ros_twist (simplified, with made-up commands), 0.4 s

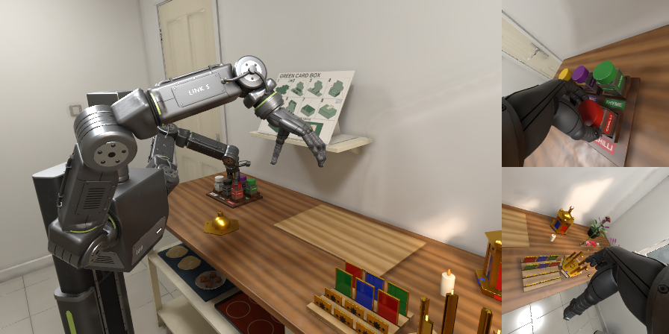R 567 -108 1299, 0 0 -100, 100 0 0, 81, tips 13 -10 103, 18 89 104, 3 90 105, -11 90 102, -24 88 86. L 216 671 954, -1 1 -100, 19 -98 -1, 53, tips 13 -6 105, 20 -72 106, 6 -72 105, -8 -34 56, -18 -33 50. Base. Camera 619 -786 1491, -21 93 -29, 98 20 -5

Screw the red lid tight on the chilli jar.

right_twist: {linear: {x: 0.001, y: 0.001, z: 0.000}, angular: {x: 0.00, y: 0.00, z: 0.00}}
right_gripper: {position: 0.081}
right_thumb: {thumb_x: 0.000, thumb_y: 0.000, thumb_z: 0.000}
right_index: {index_x: 0.000, index_y: 0.000, index_z: 0.000}
right_middle: {middle_x: 0.000, middle_y: 0.000, middle_z: 0.000}
right_ring: {ring_x: 0.000, ring_y: 0.000, ring_z: 0.000}
right_little: {little_x: 0.000, little_y: 0.000, little_z: 0.000}
left_twist: {linear: {x: -0.002, y: -0.001, z: 0.000}, angular: {x: -0.01, y: -0.02, z: -0.64}}
left_gripper: {position: 0.027}
left_thumb: {thumb_x: -0.001, thumb_y: -0.018, thumb_z: 0.000}
left_index: {index_x: 0.000, index_y: 0.040, index_z: 0.000}
left_middle: {middle_x: 0.000, middle_y: 0.041, middle_z: 0.000}
left_ring: {ring_x: 0.000, ring_y: 0.000, ring_z: 0.000}
left_little: {little_x: 0.000, little_y: 0.000, little_z: 0.000}
cmd_vel: {linear: {x: 0.000, y: 0.000}, angular: {z: 0.000}}
